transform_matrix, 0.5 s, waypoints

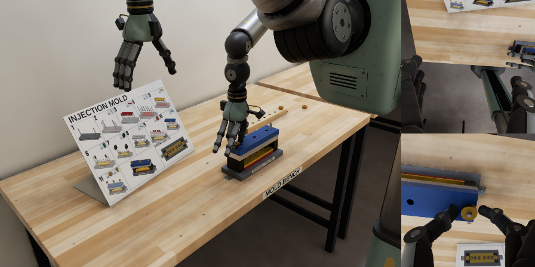R 403 58 128, 0 0 -100, -20 98 0, 30, tips 0 -25 145, 23 103 129, 0 23 147, -23 97 134. L 438 350 412, 0 0 -100, 0 -100 0, 126, tips 0 76 145, 23 -74 147, 0 -74 147, -23 -74 147. Base. Camera -247 810 655, 66 -60 -45, -69 -73 -4
right matrix: -0.979 -0.204 -0.004 0.403 -0.204 0.979 -0.004 0.058 0.005 -0.003 -1.000 0.128; gripper: 0.030; thumb: 0.000 -0.025 0.145; index: 0.023 0.103 0.129; middle: 0.000 0.023 0.147; ring: -0.023 0.097 0.134
left matrix: 1.000 0.001 -0.002 0.438 0.001 -1.000 -0.002 0.350 -0.002 0.002 -1.000 0.412; gripper: 0.126; thumb: 0.000 0.076 0.145; index: 0.023 -0.074 0.147; middle: 0.000 -0.074 0.147; ring: -0.023 -0.074 0.147
base: 0.000 0.000 0.000

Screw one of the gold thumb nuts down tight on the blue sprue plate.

right matrix: -0.295 -0.955 -0.003 0.405 -0.955 0.295 -0.009 0.055 0.010 0.001 -1.000 0.128; gripper: 0.031; index: 0.023 0.102 0.129; ring: -0.023 0.101 0.131
left matrix: 1.000 0.001 -0.001 0.438 0.001 -1.000 -0.001 0.350 -0.001 0.001 -1.000 0.413
